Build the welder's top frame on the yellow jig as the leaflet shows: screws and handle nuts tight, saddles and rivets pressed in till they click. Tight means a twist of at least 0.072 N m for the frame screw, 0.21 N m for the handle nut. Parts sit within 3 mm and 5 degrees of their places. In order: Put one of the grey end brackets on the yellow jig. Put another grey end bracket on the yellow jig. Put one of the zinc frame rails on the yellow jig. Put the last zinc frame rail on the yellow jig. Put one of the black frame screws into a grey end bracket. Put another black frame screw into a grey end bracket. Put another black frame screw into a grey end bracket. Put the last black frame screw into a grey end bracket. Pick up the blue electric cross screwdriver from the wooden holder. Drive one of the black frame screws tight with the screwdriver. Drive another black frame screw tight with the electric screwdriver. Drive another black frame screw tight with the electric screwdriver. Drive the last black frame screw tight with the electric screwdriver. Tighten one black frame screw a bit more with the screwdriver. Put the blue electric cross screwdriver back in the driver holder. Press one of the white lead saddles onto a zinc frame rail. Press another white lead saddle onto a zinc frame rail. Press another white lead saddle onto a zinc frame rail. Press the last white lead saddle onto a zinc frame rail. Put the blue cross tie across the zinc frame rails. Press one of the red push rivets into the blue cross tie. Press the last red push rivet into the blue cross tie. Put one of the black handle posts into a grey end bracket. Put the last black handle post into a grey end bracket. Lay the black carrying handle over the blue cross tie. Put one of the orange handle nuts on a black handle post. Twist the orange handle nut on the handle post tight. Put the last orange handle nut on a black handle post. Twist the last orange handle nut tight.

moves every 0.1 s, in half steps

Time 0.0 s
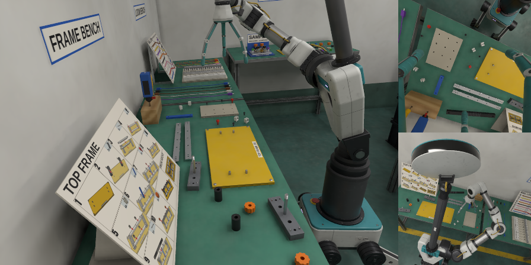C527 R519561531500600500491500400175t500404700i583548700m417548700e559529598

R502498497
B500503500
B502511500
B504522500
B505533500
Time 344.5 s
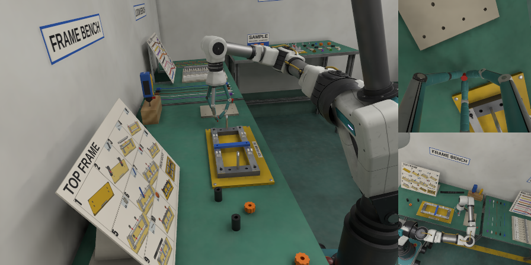C527 R509619519500600499564500423010t500488699i508505699m489507699e588570552

R501496498
hold
hold
R500482493502500501500
R499466484499500504500
R493448468500500507500
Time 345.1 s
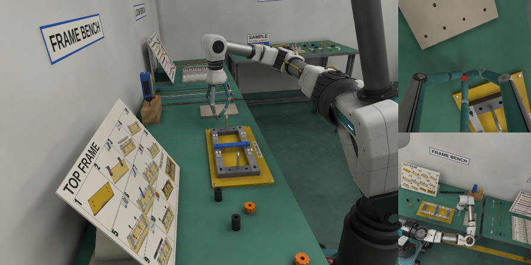C527 R509616518499600499564500423010t500488699i508505699m489507699e587570552

R489440450500500507500
R482444421e450472491
R478456396
R480466383
R484474378
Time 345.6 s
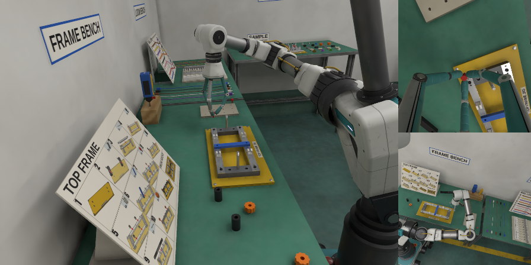C527 R504606501496600500564503423010t500488699i508505699m489507699e574564549

R496482374499500502500e426472472
R504492373
R510498372
R512500373
R511508388i494498498m506495497e436478462
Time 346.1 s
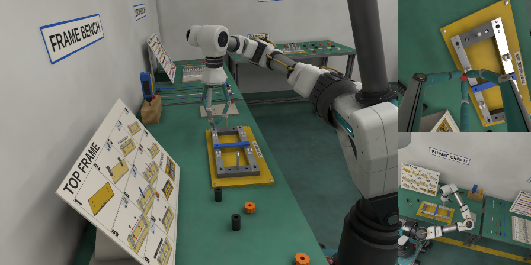C527 R504604473495600500564503423010t500488699i508505699m489507699e556557541

R512516408
R511524432
R509528453t500503499i496498499m506496498
R505526472i497498499m505497498
R504520488
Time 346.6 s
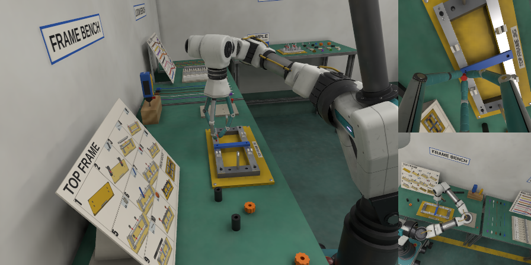C527 R505610459495600500564503423010t500488699i508505699m489506699e547555536

R503514495
R503512500
hold
hold
hold
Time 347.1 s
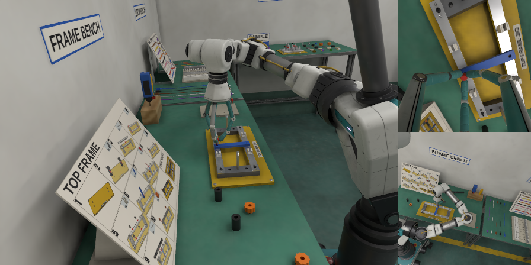C527 R505612458495600499564503423010t500488699i508505699m489506699e547556536

R501498498503500500500
hold
R501498498503500500500
hold
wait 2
R501500498
